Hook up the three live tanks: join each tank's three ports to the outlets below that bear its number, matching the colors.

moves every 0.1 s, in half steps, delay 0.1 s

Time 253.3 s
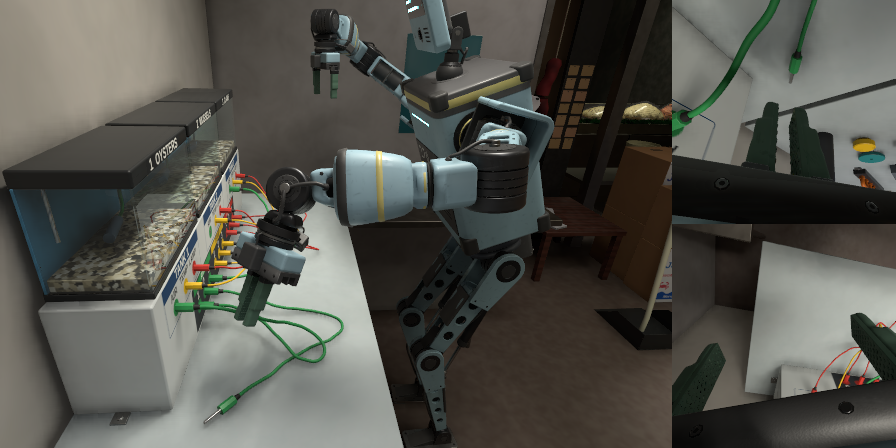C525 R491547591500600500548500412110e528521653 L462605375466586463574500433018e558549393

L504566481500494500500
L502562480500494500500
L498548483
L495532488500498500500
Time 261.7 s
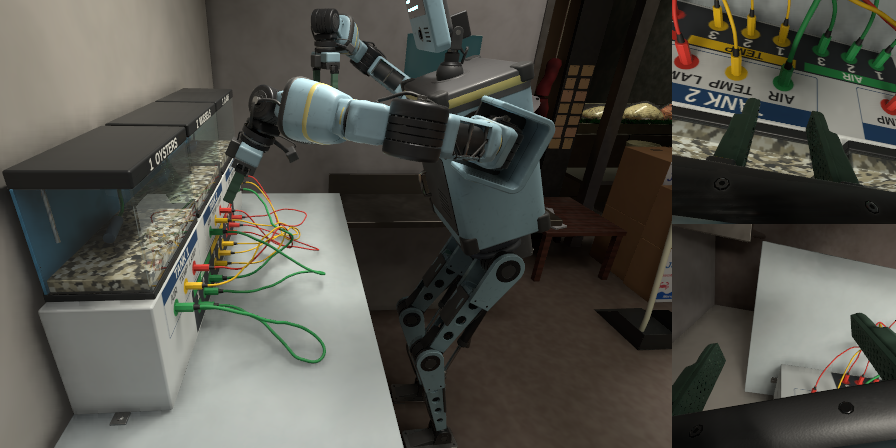C525 R492547591500600500548500412110e528521653 L442580455454589497507500400049e531535413

L589438517500508479500e530468487
L598448518501510475515e529474486
L600452519502510473500e524476491
L600448519501508475514e526474492
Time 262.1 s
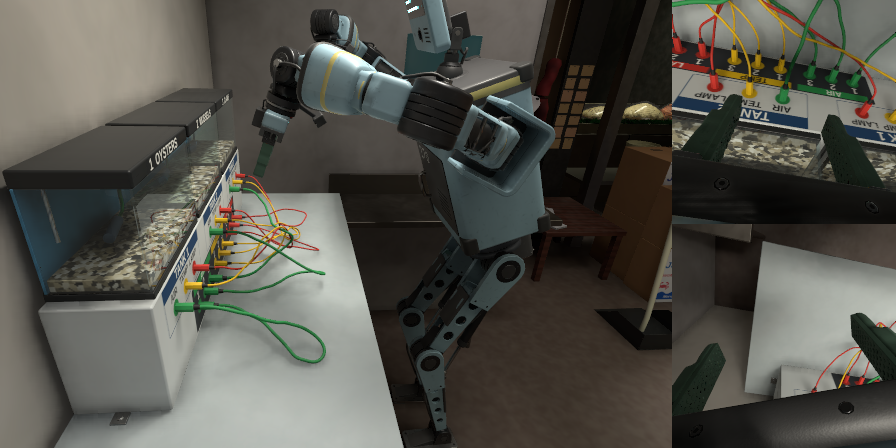C525 R491547591500600500548500412110e528521653 L461566458467595499502500400078e537529410

L601450517499508474500e525474493
L603450518500510472513e521476496
L596450518501510475500e519474499
L588456516500508477505
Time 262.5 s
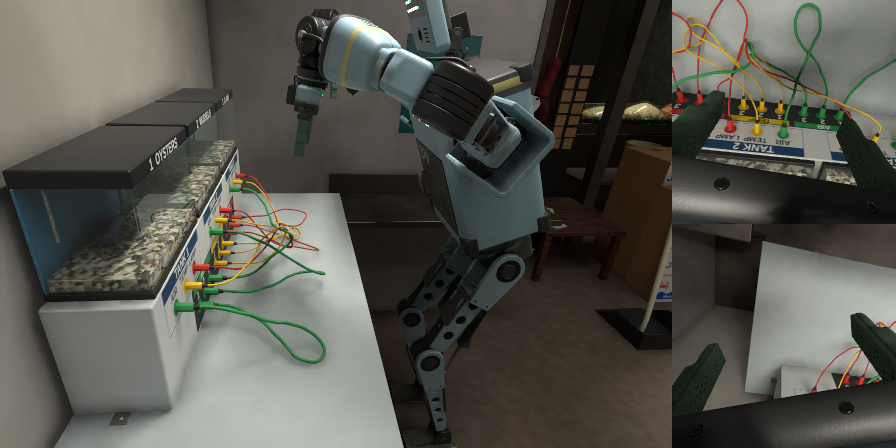C525 R491547591500600500548500412110e528521653 L483555462485599501495500400105e543523408

L569468512499506481500
L546478508499504486500
L523488504
hold
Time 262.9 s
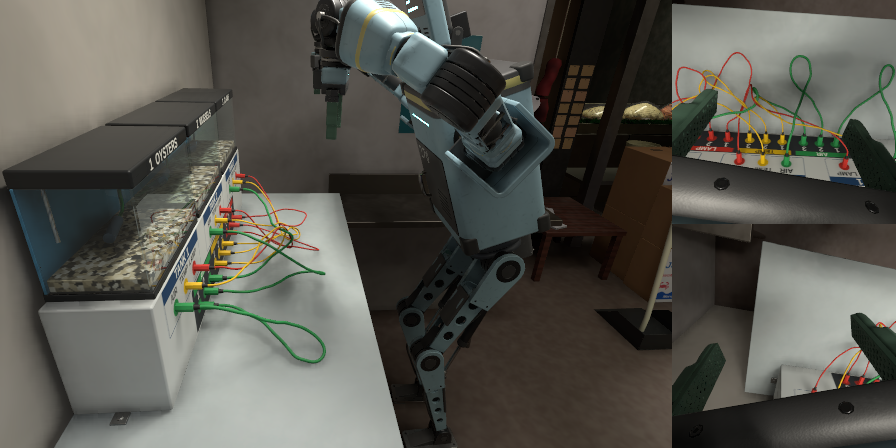C525 R491547591500600500548500412110e528521653 L499547464499600500490500401110e546520408

hold
hold
hold
hold
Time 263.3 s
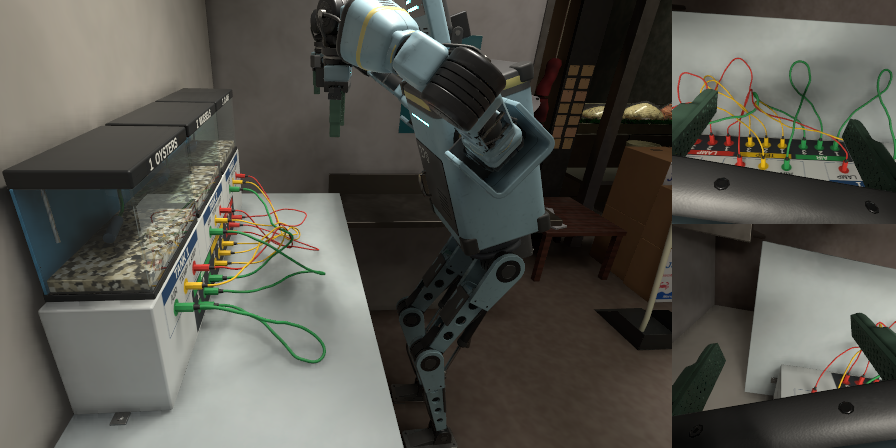C525 R491547591500600500548500412110e528521653 L499547464500600500490500401110e546519408

hold
hold
hold
hold
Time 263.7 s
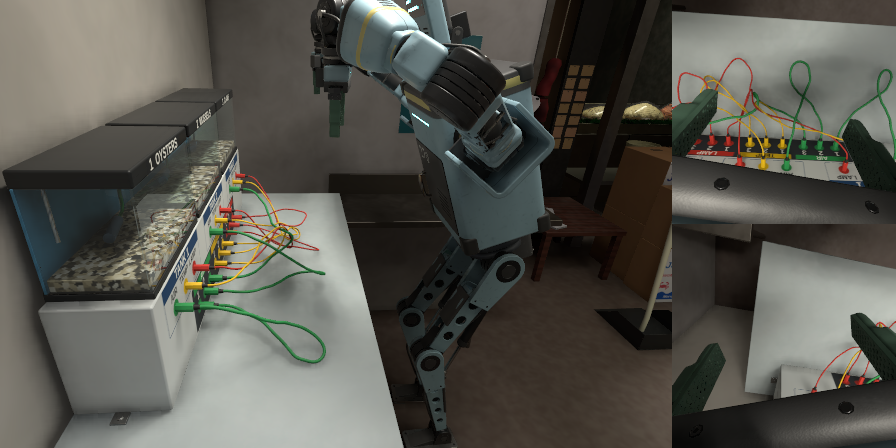C525 R491547591500600500548500412110e528521653 L499547464500600500490500401110e546519408

done
